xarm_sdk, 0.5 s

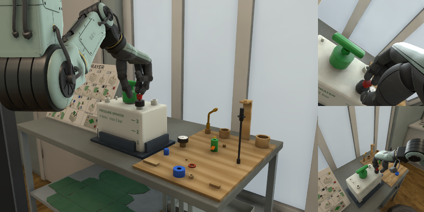R 157 412 216, 6 10 -99, 61 78 12, 25, tips 20 34 149, 31 77 150, 8 77 149, -13 49 79. Base. Camera 301 -458 385, -7 97 -24, 100 7 -1
arm.set_servo_cartesian([156.7, 411.8, 216.2, 173.1, -0.7, 142.3])
arm.set_gripper_position(181)
arm.move_thumb(19.6, 33.8, 148.8)
arm.move_index(30.6, 77.4, 149.9)
arm.move_middle(8.4, 77.4, 149.2)
arm.move_ring(-13.3, 48.6, 79.4)
base.move(0.0, 0.0, 0.0)

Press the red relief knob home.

arm.set_servo_cartesian([161.9, 417.4, 221.0, 177.6, -0.1, 142.4])
arm.set_gripper_position(211)
arm.move_thumb(19.5, 34.0, 148.8)
arm.move_index(31.4, 80.2, 150.0)
arm.move_middle(8.4, 82.8, 152.5)
arm.move_ring(-13.3, 48.5, 79.0)
